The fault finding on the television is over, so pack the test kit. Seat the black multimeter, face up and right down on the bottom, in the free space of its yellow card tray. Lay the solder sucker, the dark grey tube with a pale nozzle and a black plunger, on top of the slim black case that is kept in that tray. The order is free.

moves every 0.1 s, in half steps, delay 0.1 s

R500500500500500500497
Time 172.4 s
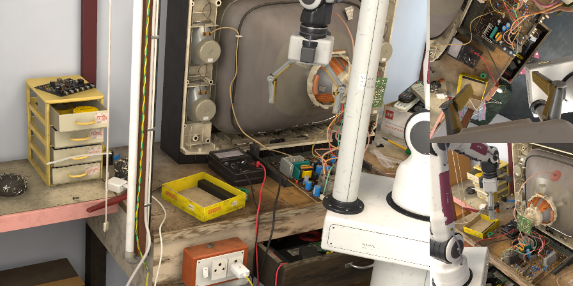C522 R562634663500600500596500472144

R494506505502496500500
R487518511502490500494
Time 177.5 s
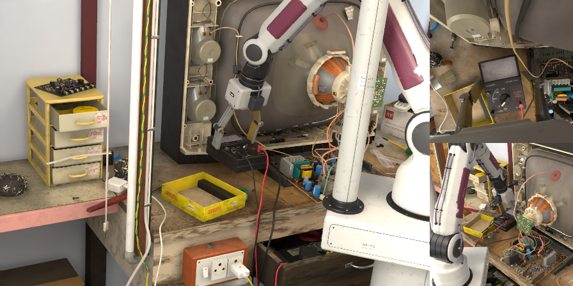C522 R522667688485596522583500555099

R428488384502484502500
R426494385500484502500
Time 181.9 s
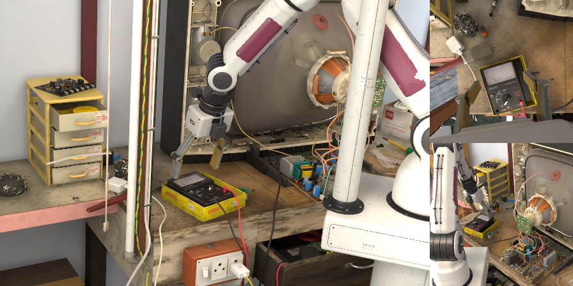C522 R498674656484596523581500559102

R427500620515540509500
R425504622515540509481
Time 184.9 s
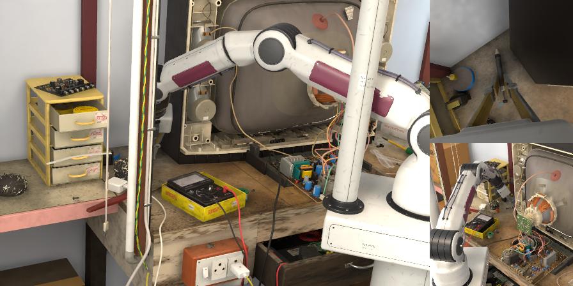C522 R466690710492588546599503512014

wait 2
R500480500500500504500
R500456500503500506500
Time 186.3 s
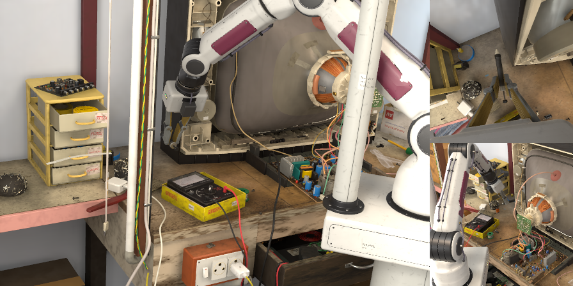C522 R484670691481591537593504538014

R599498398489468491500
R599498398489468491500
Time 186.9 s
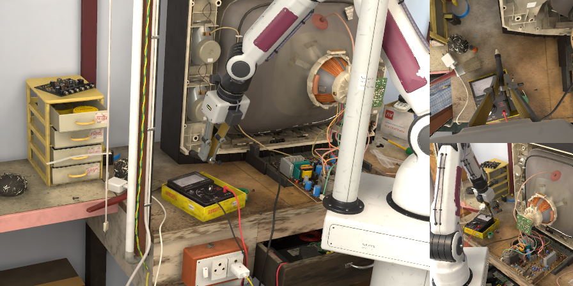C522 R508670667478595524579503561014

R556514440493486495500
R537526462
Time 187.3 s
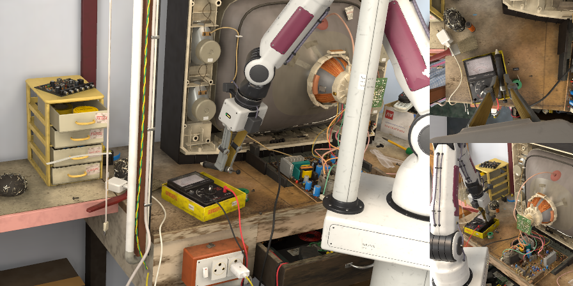C522 R517672658479596519574503567014

hold
hold
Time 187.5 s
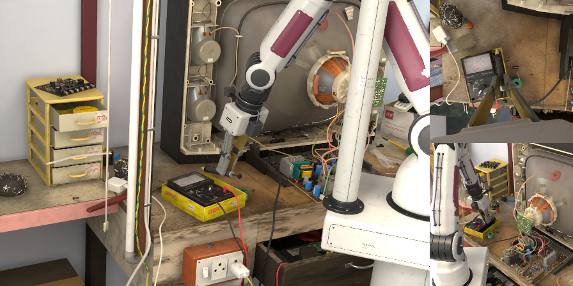C522 R518674657479596519574503567014

hold
R500508500
R500516500500498502500
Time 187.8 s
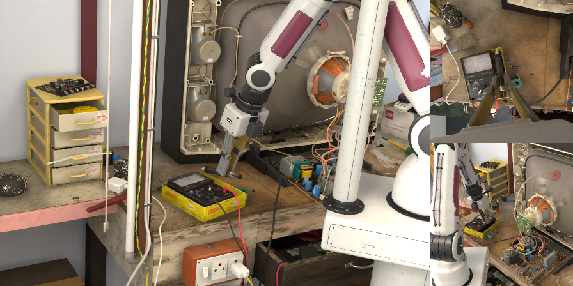C522 R518674657479596519574503567014

R500524500
R500526500500496502500
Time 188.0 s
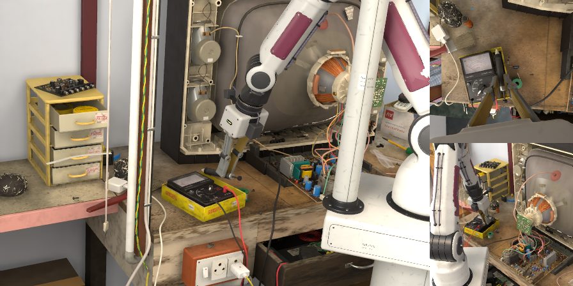C522 R518675657479596518574503567014

R500526500
R500524502
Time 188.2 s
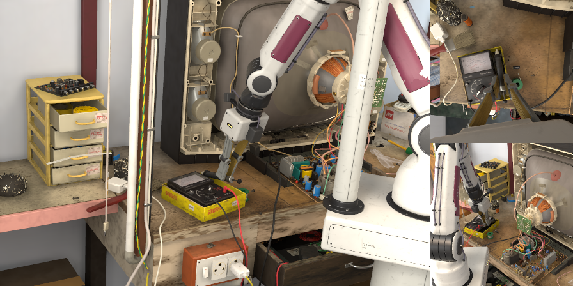C522 R518678657478596518573504568014

R500516500500498500500
hold
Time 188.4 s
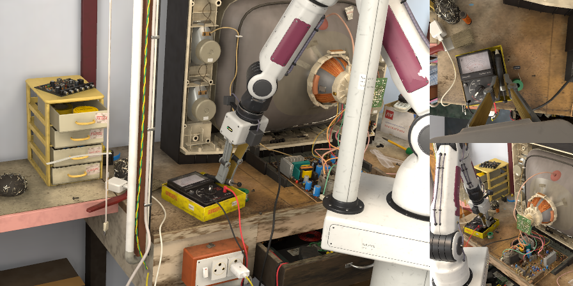C522 R518680657478596518573504568014

R500504500
hold
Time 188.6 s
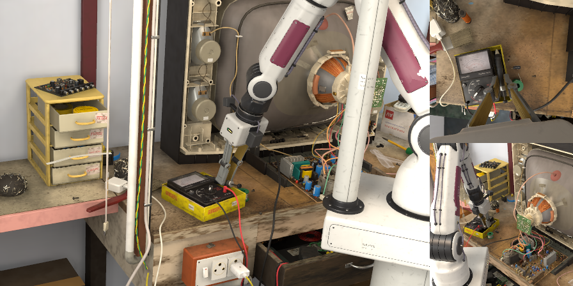C522 R518680657478596518573504569014

hold
hold
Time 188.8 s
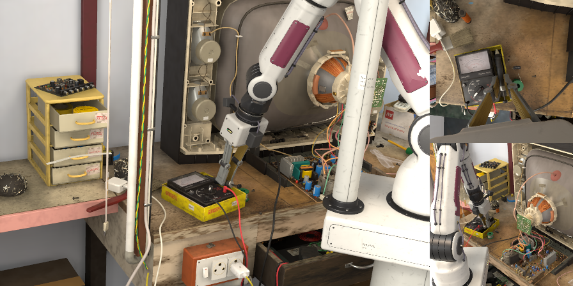C522 R518680657478596518572504569014

R500500500500500500510
R500500500500500500509
hold
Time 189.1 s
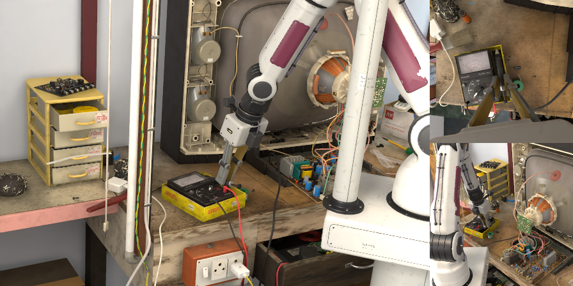C522 R518680657478596518572504569014

hold
R500488500
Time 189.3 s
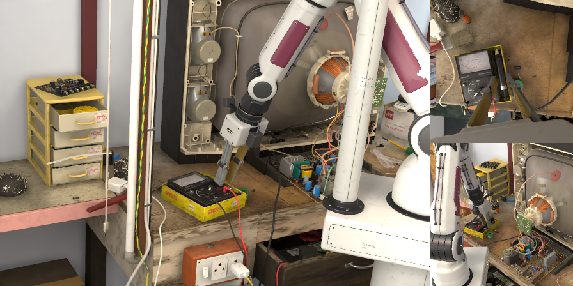C522 R518680657478596518572504569023

R500468500
R507442493500500500511
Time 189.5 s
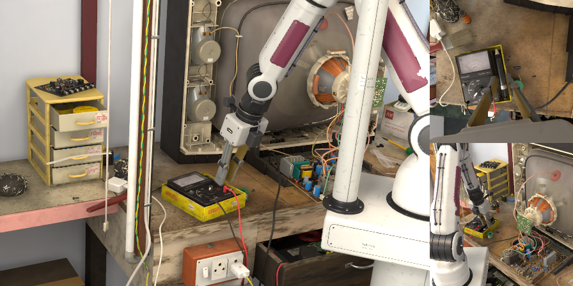C522 R518680657478596518572504569023

R522420482
R539410468500500500528
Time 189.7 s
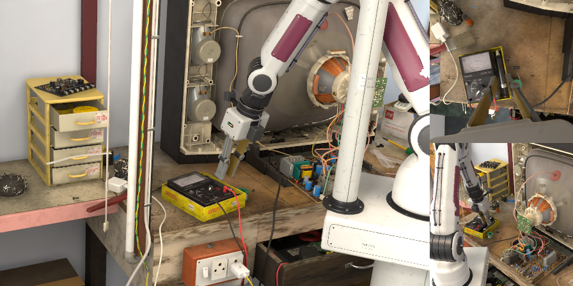C522 R518675657478596518572504569023

R554412457
R558428454500500500525
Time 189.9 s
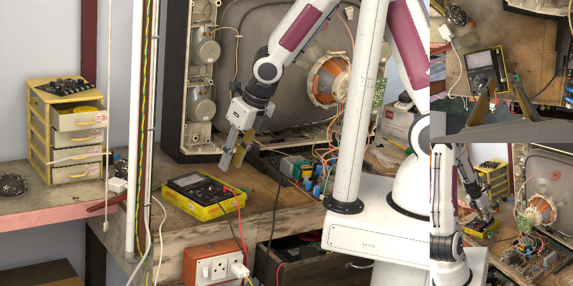C522 R522667654478596518572504569047

R550446461
R535464472
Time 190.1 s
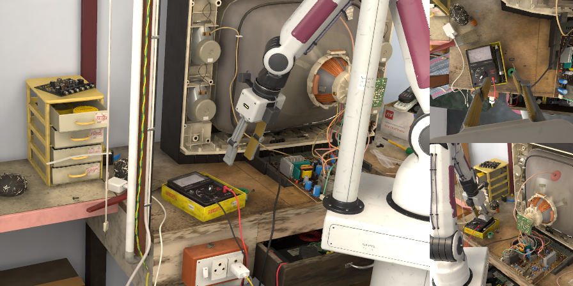C522 R526661651477596519572504569060

hold
hold
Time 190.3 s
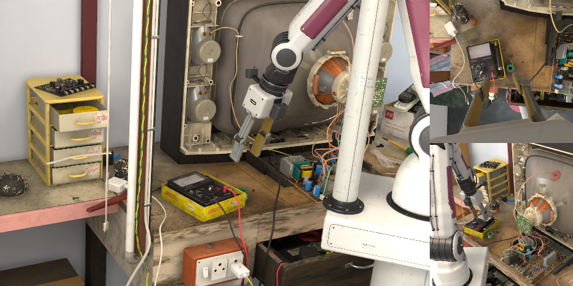C522 R529658648477596519572504569060

hold
hold
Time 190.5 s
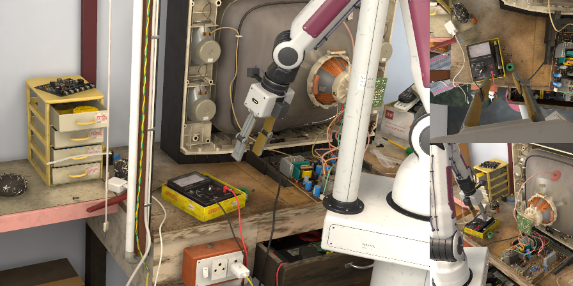C522 R530658648477596518572504569060

hold
hold
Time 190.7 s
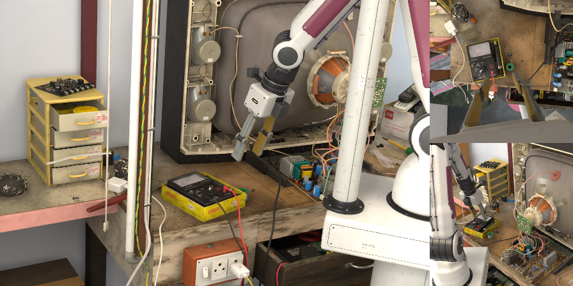C522 R530658648478596518572504569060

hold
hold
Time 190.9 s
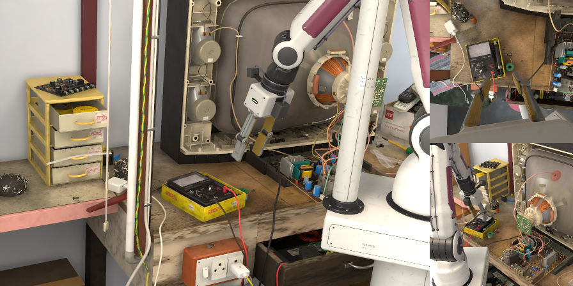C522 R530658648478596518572504569060

hold
hold
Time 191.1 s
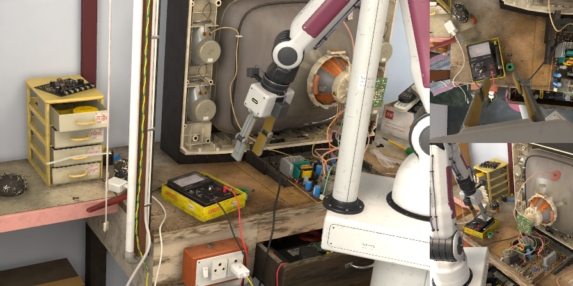C522 R530658648478596518572504569060

done
